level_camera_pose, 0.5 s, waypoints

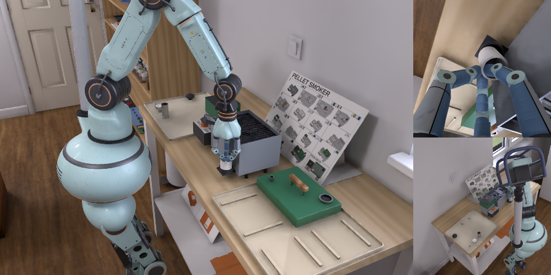R 62 682 1054, 0 100 -1, 90 1 43, 0, tips 0 -8 146, 8 4 147, -7 4 146. Base. Camera 786, 0 50 87, 100 1 0
R515671513500600499590501543000t500500500i500500500m500500500 B500500500

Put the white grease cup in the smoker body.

R516673514500600499590500543000t501507496i487490491m510498495
